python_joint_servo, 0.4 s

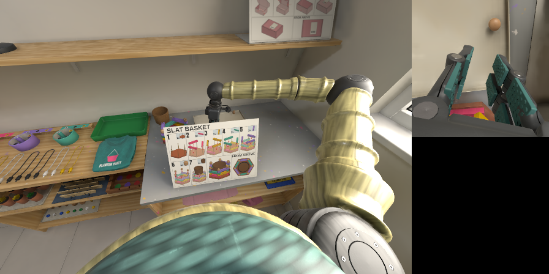R joints 103 58 71 114 -87 -80 -2, 674 -278 100, 1 0 -100, -84 55 0, 31. Torso joints 589. Base. Head -20 47. Camera 126 -28 657, 64 -23 -73, -34 -94 0
arm.servo_j([1.794, 1.012, 1.242, 1.995, -1.522, -1.391, -0.030])
arm.gripper.move(0.031)
torso.move(0.589)
base.move(0.000, 0.000, 0.000)
head.move(-0.350, 0.820)

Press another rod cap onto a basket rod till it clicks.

arm.servo_j([1.779, 1.119, 1.215, 2.065, -1.570, -1.379, -0.060])
torso.move(0.590)
